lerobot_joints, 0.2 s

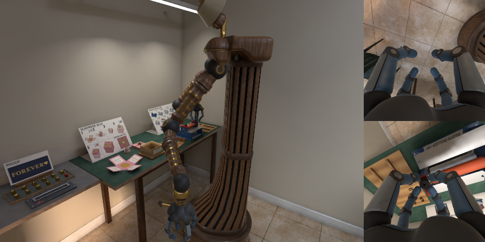R joints -3 41 107 116 -40 -99 -107, 204 -647 156, -1 0 -100, 99 -17 -1, 36, tips 0 -28 179, 27 0 179, 0 28 179, -27 0 179. L joints 15 41 101 81 -42 -76 13, 256 739 -3, 0 0 -100, 52 -86 0, 59, tips 0 40 179, 39 0 179, 0 -39 179, -39 0 179. Torso joints 574. Base. Camera 190 1549 826, 8 -95 -30, -100 -8 0
{"right_j1.pos": -2.9, "right_j2.pos": 40.8, "right_j3.pos": 107.1, "right_j4.pos": 116.0, "right_j5.pos": -39.6, "right_j6.pos": -98.7, "right_j7.pos": -107.1, "right_grip.pos": 18, "right_thumb_x.pos": 0.0, "right_thumb_y.pos": -27.7, "right_thumb_z.pos": 179.1, "right_index_x.pos": 27.4, "right_index_y.pos": 0.1, "right_index_z.pos": 178.7, "right_middle_x.pos": 0.1, "right_middle_y.pos": 27.6, "right_middle_z.pos": 178.5, "right_ring_x.pos": -26.9, "right_ring_y.pos": 0.5, "right_ring_z.pos": 178.7, "left_j1.pos": 15.4, "left_j2.pos": 41.4, "left_j3.pos": 101.4, "left_j4.pos": 81.1, "left_j5.pos": -42.0, "left_j6.pos": -76.0, "left_j7.pos": 13.1, "left_grip.pos": 30, "left_thumb_x.pos": 0.0, "left_thumb_y.pos": 39.5, "left_thumb_z.pos": 178.6, "left_index_x.pos": 39.3, "left_index_y.pos": 0.0, "left_index_z.pos": 178.6, "left_middle_x.pos": 0.0, "left_middle_y.pos": -39.3, "left_middle_z.pos": 178.6, "left_ring_x.pos": -39.3, "left_ring_y.pos": 0.0, "left_ring_z.pos": 178.6, "t1.pos": 574.4, "forward.pos": 0.0, "left.pos": 0.0, "turn_left.pos": 0.0}

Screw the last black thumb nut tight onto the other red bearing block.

{"right_j1.pos": -6.3, "right_j2.pos": 33.3, "right_j3.pos": 104.8, "right_j4.pos": 116.2, "right_j5.pos": -32.9, "right_j6.pos": -103.9, "right_j7.pos": -127.5, "right_grip.pos": 12, "right_thumb_x.pos": 0.0, "right_thumb_y.pos": -18.7, "right_thumb_z.pos": 179.1, "right_index_x.pos": 19.4, "right_index_y.pos": 0.1, "right_index_z.pos": 178.7, "right_middle_x.pos": 0.1, "right_middle_y.pos": 19.6, "right_middle_z.pos": 178.6, "right_ring_x.pos": -18.9, "right_ring_y.pos": 0.5, "right_ring_z.pos": 178.7, "left_j1.pos": 15.4, "left_j2.pos": 41.4, "left_j3.pos": 101.3, "left_j4.pos": 81.1, "left_j5.pos": -42.0, "left_j6.pos": -76.0, "left_j7.pos": 13.1, "left_grip.pos": 30, "left_thumb_x.pos": 0.0, "left_thumb_y.pos": 39.7, "left_thumb_z.pos": 178.4, "left_index_x.pos": 39.8, "left_index_y.pos": 0.0, "left_index_z.pos": 178.4, "left_middle_x.pos": 0.0, "left_middle_y.pos": -39.3, "left_middle_z.pos": 178.4, "left_ring_x.pos": -39.6, "left_ring_y.pos": 0.0, "left_ring_z.pos": 178.4, "t1.pos": 574.6, "forward.pos": 0.0, "left.pos": 0.1, "turn_left.pos": 0.0}
